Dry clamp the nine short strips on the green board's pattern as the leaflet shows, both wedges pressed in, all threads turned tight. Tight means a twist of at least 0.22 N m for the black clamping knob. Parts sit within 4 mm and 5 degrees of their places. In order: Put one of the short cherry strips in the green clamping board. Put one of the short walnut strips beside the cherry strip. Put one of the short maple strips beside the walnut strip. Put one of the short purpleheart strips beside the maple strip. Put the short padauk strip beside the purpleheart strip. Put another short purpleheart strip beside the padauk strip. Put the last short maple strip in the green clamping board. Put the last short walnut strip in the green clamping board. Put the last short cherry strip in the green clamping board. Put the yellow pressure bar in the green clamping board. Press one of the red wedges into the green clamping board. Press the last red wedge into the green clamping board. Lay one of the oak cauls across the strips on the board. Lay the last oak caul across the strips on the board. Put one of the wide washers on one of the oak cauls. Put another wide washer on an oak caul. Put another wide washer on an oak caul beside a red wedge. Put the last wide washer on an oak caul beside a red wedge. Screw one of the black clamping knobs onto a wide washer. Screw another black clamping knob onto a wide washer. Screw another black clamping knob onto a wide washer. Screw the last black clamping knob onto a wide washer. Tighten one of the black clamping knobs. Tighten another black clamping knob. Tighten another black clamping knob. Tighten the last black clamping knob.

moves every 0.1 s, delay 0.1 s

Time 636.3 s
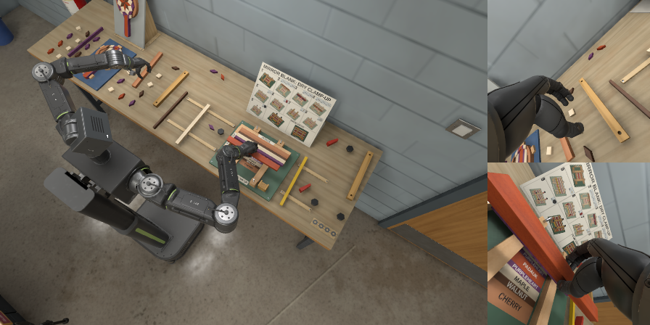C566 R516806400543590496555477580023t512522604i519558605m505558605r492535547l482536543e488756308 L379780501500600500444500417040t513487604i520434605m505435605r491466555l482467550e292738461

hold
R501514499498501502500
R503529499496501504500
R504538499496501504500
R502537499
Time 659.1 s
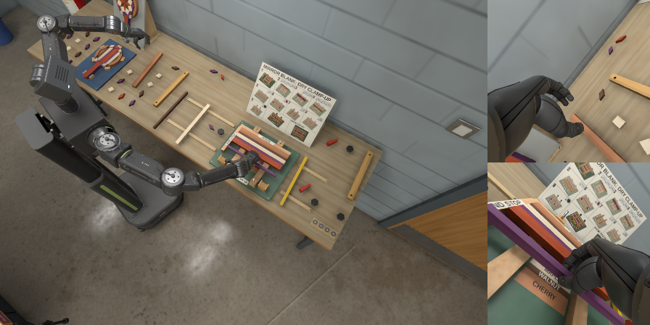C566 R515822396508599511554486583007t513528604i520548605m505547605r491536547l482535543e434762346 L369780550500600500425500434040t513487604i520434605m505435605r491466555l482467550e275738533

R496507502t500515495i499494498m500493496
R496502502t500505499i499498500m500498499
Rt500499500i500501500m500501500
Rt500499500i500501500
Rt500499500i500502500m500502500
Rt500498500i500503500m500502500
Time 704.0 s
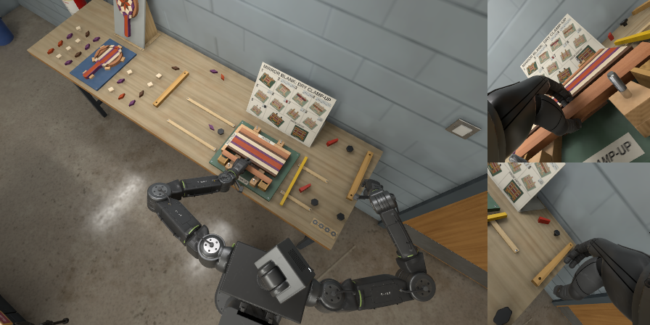C566 R633780341500600500535500594040t513513605i520566605m505566606r492533556l482533550e652757251 L509824388524591535448542426028t513480604i520440605m505440605r492464547l482465543e421765330

Lt500503500
Lt500503500i500499500r500500501l500501501
Lr500501504
L500499499t500503500i500499500m500498500r500501503l500501504
L501496501505499497500t500506500i500495500m500494500r500501505
L503493503509499494500r500501504
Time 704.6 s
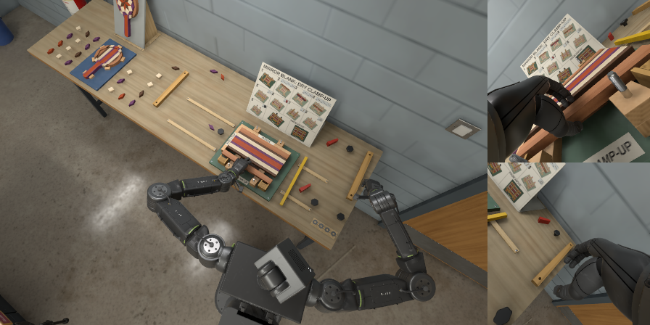C566 R633780341500600500535500594040t513513605i520566605m505566606r492533556l482533550e652757251 L509823388524590535448543426037t512485604i520436605m505436605r492465551l482466546e421765330

L506494507508499494500i500496500r500501504l501501503
L509496511505500496500
L509498512
L507499510l500500501
L504499505l500500501
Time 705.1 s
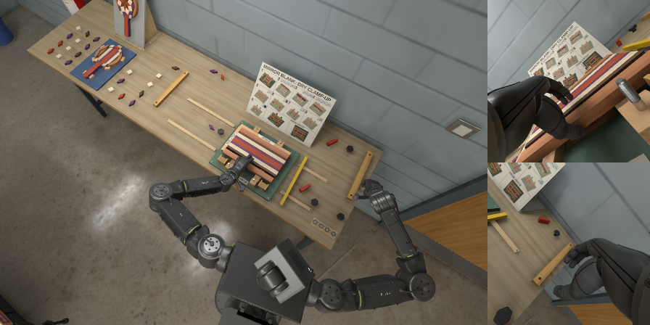C566 R633780341500600500535500594040t513513605i520566605m505566606r492533556l482533550e652757251 L512822392529586542451552430046t512490604i520431605m505431605r492466555l482467549e423768332

hold
hold
hold
Lt501499500
hold
L497499495
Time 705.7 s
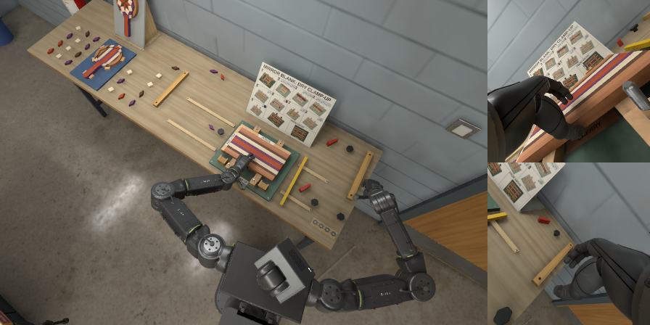C566 R633780341500600500535500594040t513513605i520566605m505566606r492533556l482533550e652757251 L513822393529586543451552430047t512491604i520431605m505431605r492467555l482467550e424768332

L494497491t500498500e494494496
L492486489t500499500
L493473490
L496460493
L500454495499502501500
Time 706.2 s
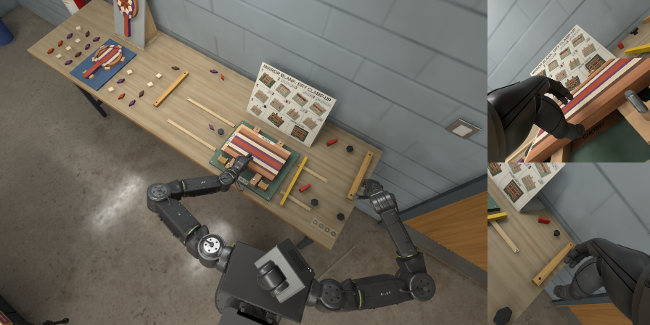C566 R633780341500600500535500594040t513513605i520566605m505566606r492533556l482533550e652757251 L511814390529586543451552430046t513490604i520431605m505431605r492467555l482467550e420763329

L510461496498507504500
L519474495496513507500
L526487493495518509500
L528495492495520510500
Re500500502 L528499492495520511500e522477522
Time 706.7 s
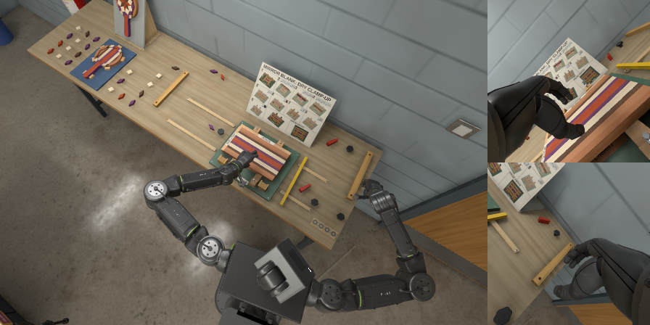C566 R633780341500600500535501594040t513513605i520566605m505566606r492533556l482533550e652757251 L518804388527590533434542438046t513490604i520431605m505431605r492467555l482467550e422756333

L529500492495520511500
L529500492495520510500
L529500492495520510500
L529500492496520509500e538465521
L529500492496521508500t500497500i500503500m500503500e539470519
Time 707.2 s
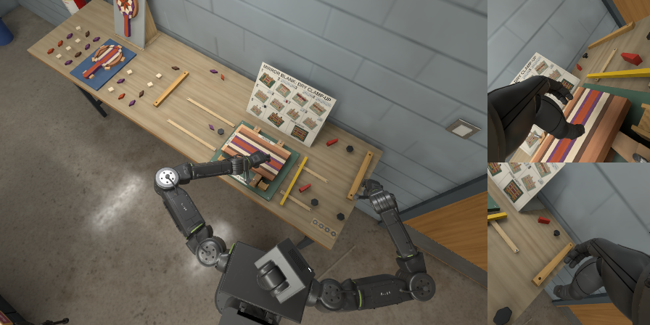C566 R633780341500600500535500594040t513513605i520566605m505566606r492533556l482533550e652757251 L530805384521596520414528456046t513490604i520431605m505431605r492467555l482467550e432747340

L530501492497521507500i500501500m500501500e535484517
L531501492497521506500t500491499i500504500m500504499r500500499l500500499e531500516
L531501490497522505500t499500500i500501500m500501500r499500500l500500501
L531501490497523503500t500493499i500505499m500505499r500500499l500500499
L531501489497524502500t500501500i500502500m500501500r500500501l500500501
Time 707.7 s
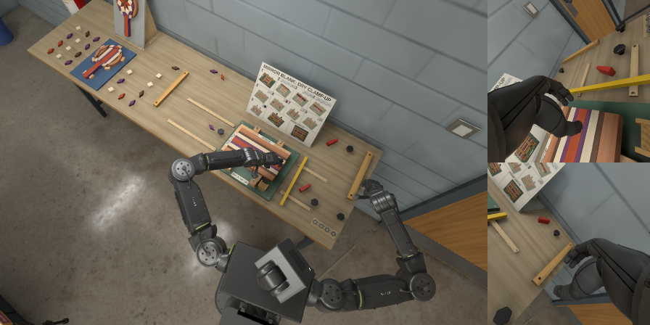C566 R633780341500600500535500594040t513513605i520566605m505566606r492533556l482533550e652757251 L544805380515598508402516488036t512484604i520435605m505435605r491467555l482467550e449743349

L531502489497523501500t500495500i500502500m500502500r500499500l501500500
L531502489498523500500t500503501i500500501m500500501r500500501l500500501
L532502490498523499500
L531501490498523499500
L531502491498523499500e543517507
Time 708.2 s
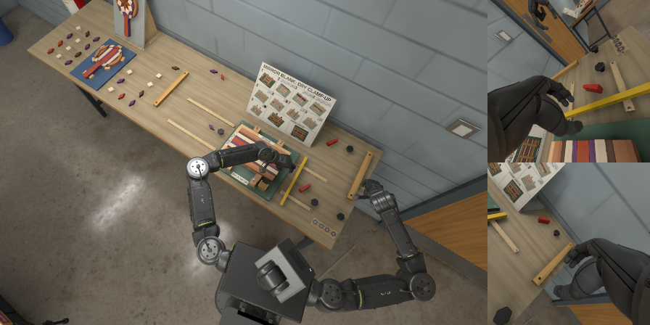C566 R633780341500600500535500594040t513513605i520566605m505566606r492533556l482533550e652757251 L558806376516599499404515522035t513485605i520437606m505436605r492467556l482467550e463754354

L531506490498523499500
L530513490498522499500
L523527492499517499500
L515537495499511500500
L506531497500505500500
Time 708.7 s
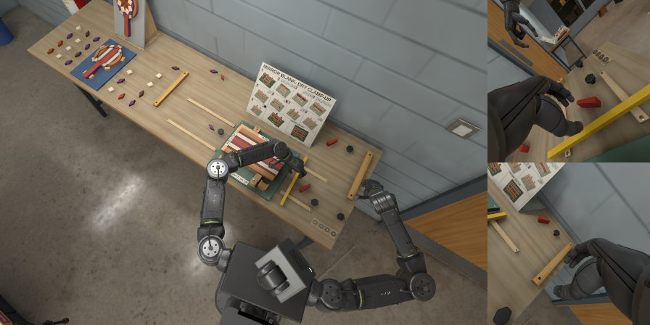C566 R634780341500600500535501594040t513513605i520566605m505566606r492533556l482533550e652758251 L570815373515598491414517548036t513485605i520437606m505436605r492467556l482467550e481763355

L501517498
hold
hold
hold
hold
hold
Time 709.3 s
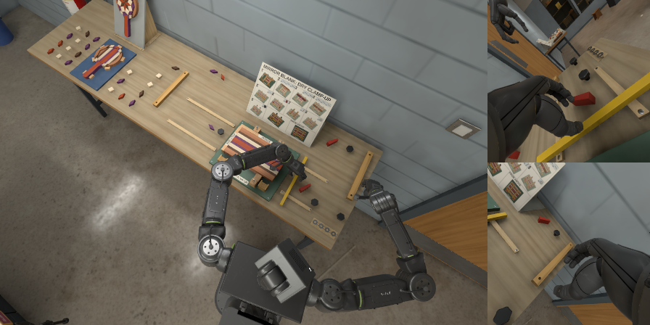C566 R634780341500600500535501594040t513513605i520566605m505566606r492533556l482533550e652758251 L571819372515599491415517550036t513485605i520437606m505436605r492467556l482467550e483766354

L498499500
hold
L498499500
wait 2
L498499499
hold
L498505500
L498515500e505507498
L498524500500500499500t500494500i500506500m500505500e506513497
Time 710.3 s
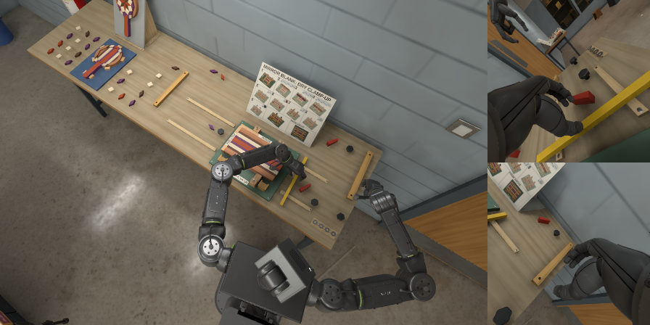C566 R633780341500600500535500594040t513513605i520566605m505566606r492533556l482533550e652758251 L570820373515599491415517550036t513485605i520437606m505436605r492467556l482467550e483766354

L498527500e507513497
L498525500t500494500i500507500m500506500e506515496
L499519499i500502500m500503500e507512497
L499512499t500494499i500504499m500503499r500500499l500500499
Lt500498500i500501500m500503500
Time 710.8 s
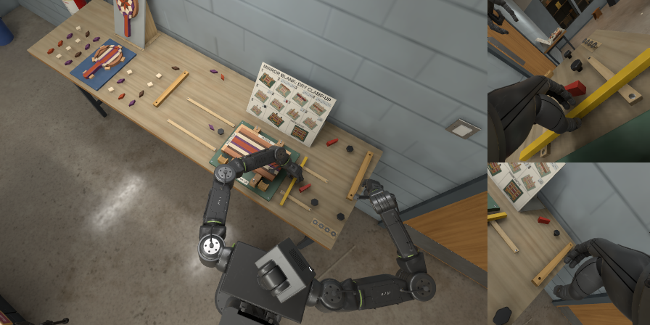C566 R634780341500600500535500594040t513513605i520566605m505566606r492533556l482533550e652757251 L570831373515598491415518550021t513477605i520445606m505443605r492467556l482467550e485772353

Lt500495499i500504499m500503499
Lt501490497i499506498m500506498r500500498l501499498
Lt500496500i500505500m500504500r500500501l501500500
Lt500502501i500499501m500499501
Lt500495498i500502499m500501499r500499500
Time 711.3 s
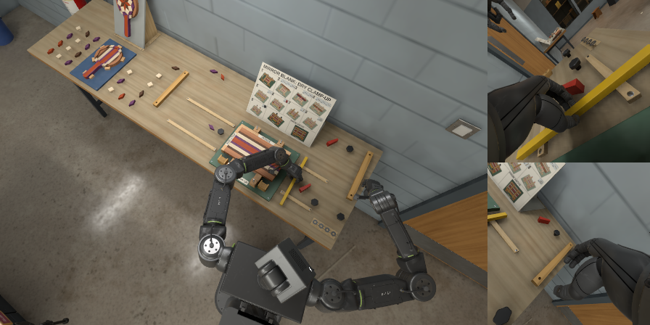C566 R634780341500600500535500594040t513513605i520566605m505566606r492533556l482533550e652757251 L570831373515598491415518550014t513474605i520447606m505447605r492467555l483467549e485772353

Lt501486495i499506497m500505497r500500498l500500498
Lt502481492i499509496m499508496
Lt502483494r500500498
Lt502483494i499509497m499508497r500500498l500500498
Lm500508497r500500498
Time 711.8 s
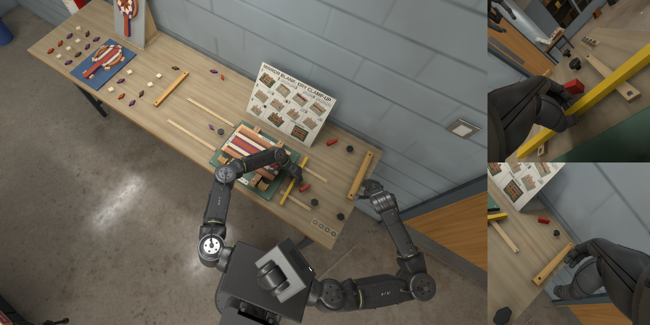C566 R634780341500600500535501594040t513513605i520566605m505566606r492533556l482533550e652757251 L570831373515598491415518550011t513472603i520448604m505448604r492466553l482467547e485772353

Lr500500498l501499498
Lr500500498l501499498
hold
Li498509497r500500498l500500498
L499489499
L499471499
